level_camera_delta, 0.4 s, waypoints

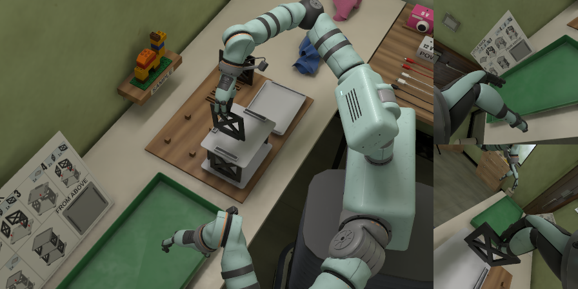R 41 1182 949, 7 100 -4, -53 0 -85, 2, tips 13 31 104, 18 46 105, 3 46 105. L -59 1234 551, 0 100 0, 98 0 -21, 81, tips 13 10 103, 18 -89 104, 3 -90 105. Base. Camera 1478, 1 82 58, 100 -1 0

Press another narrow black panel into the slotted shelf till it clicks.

R497511455499500499498t500513495i499491496m501495498 L500500500500500500500 B500500500
